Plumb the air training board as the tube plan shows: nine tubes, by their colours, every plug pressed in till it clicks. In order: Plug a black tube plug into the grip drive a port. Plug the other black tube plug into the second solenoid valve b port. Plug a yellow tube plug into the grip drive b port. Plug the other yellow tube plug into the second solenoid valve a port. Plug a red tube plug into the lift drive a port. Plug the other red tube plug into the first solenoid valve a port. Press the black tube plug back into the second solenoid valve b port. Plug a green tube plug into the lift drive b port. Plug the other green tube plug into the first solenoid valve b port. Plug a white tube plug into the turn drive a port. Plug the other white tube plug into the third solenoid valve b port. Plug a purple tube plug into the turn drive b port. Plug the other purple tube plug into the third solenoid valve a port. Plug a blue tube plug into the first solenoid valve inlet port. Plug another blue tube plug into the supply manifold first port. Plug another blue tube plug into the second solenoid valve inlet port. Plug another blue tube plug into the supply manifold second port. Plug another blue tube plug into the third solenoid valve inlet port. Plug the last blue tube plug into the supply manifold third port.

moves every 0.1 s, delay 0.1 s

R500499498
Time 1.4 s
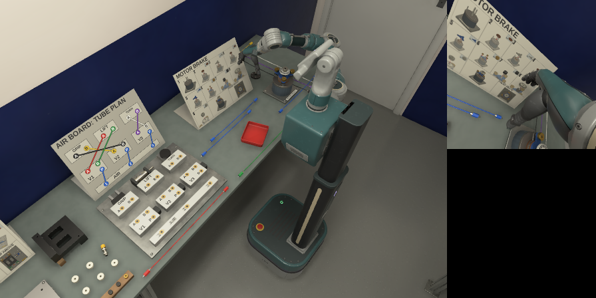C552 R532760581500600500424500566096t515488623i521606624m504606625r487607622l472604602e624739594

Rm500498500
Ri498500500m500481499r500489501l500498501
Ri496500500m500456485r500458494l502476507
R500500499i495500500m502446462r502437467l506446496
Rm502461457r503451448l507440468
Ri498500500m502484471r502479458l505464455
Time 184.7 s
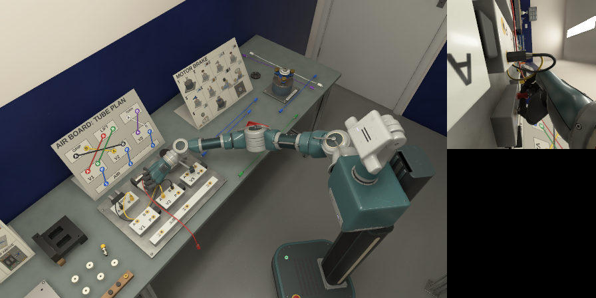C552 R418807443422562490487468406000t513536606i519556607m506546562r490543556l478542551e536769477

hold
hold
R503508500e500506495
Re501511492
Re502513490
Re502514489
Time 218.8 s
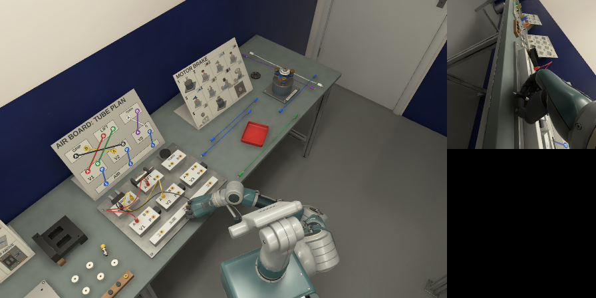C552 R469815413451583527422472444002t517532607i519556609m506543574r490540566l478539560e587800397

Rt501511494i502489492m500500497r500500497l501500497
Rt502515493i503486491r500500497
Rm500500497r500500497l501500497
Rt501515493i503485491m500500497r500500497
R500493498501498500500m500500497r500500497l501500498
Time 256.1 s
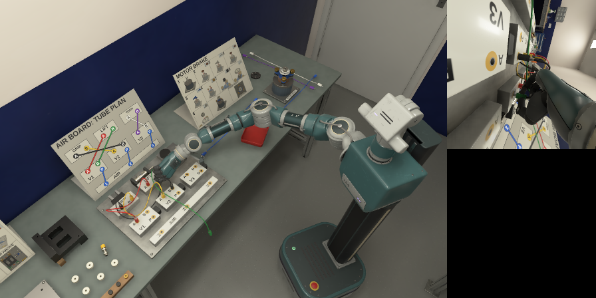C552 R428805454418557509486496401001t515535607i518557609m507545563r490543555l478542550e544757501

R504508500i504480485
R504509500498500499500
R504509500498499499500
R504511500498499499500
R504512500
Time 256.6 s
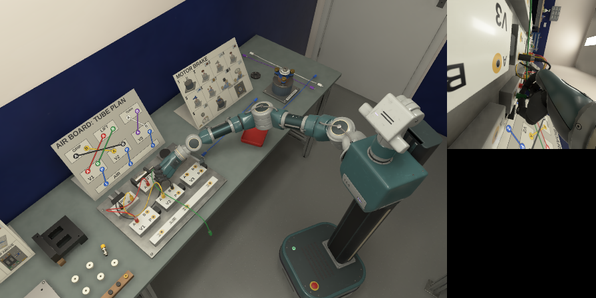C552 R428806454418556506486491401001t514535607i519557609m507545563r490543555l478542550e545761501

R504514500
R504512500501500499500
hold
R504506500
R504503500
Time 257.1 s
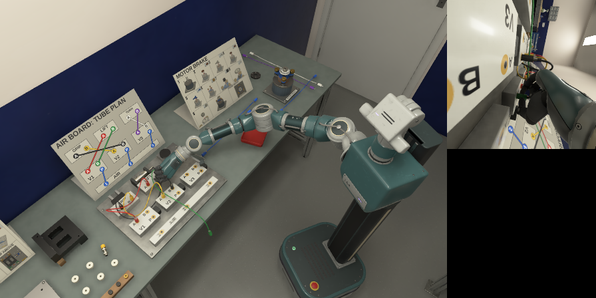C552 R428807454417556506486489402001t513535607i519557609m507545563r490543555l478542550e545763500

hold
R504502500
hold
hold
R503501499t505515491i503484490
R503499499t502506497i501494497
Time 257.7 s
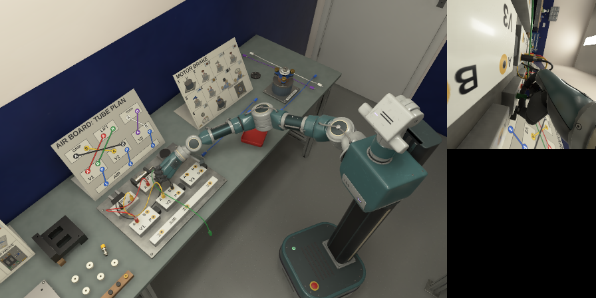C552 R428807454418557506486490402001t514535607i519557609m507545563r490543555l478542550e545762501

R502499499500500500500t500499500i500501500
R502499499
R502499499t500498500i500502500
Rt500497500i500503500
Rt500494500i499507499m500500502r500499501l500499501
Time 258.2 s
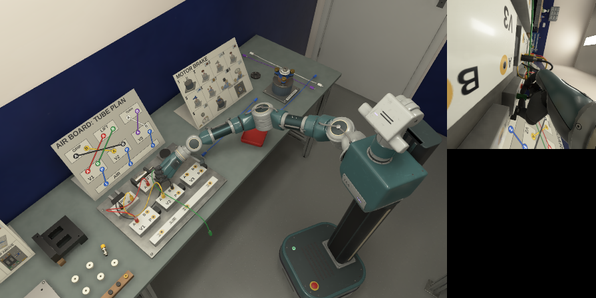C552 R428807454418557506486490402004t514533607i519559609m507545563r490543555l478542550e545762501

R504497499t501491500i498511499m500499506r500497503l501497503
R514492498t502494500m500498507r500499504l500499504e505489512
R524483497t502497500i499504500m500499507r500500505l501498504
R527465497t502500500m500500505r500499506l501499505
R524450497i500500499m500501504r500500504
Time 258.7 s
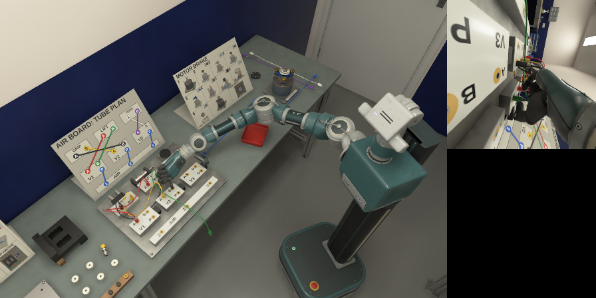C552 R434803453418557506486490402017t516524607i517570608m507543571r490542561l478539555e548757506

R518439497r500500502l500501503
R515435497r500500502l500500502
R511433494500503499500e506472509
R508436491500507498500e501475502
R501451485500512497500r500499501e493480492
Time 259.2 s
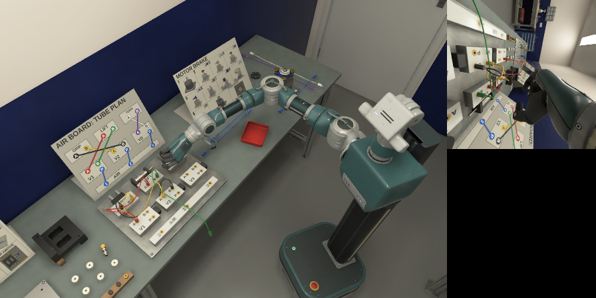C552 R441771452418557508483490402017t517525607i517570607m507544574r490541565l478539559e553738516

R495469481501517496500e483489482
R489480479501521497500e476493473
R484488476501526496500e471495463
R480499473501529496500e465495449
R477515472502531495500
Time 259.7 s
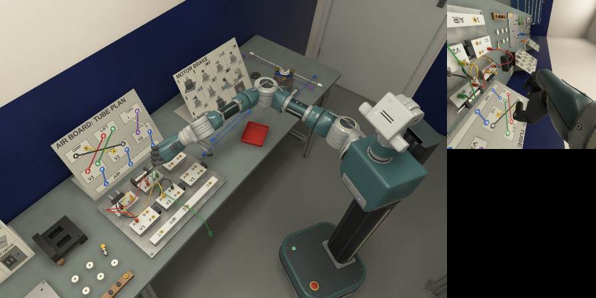C552 R436758444431562537449494414017t517525607i517570607m507544574r490540566l478539560e544731505

R476527476502530496500
R480544486501522497500
R486558497501513498500
R491564507501506499500
R494560509e498526488
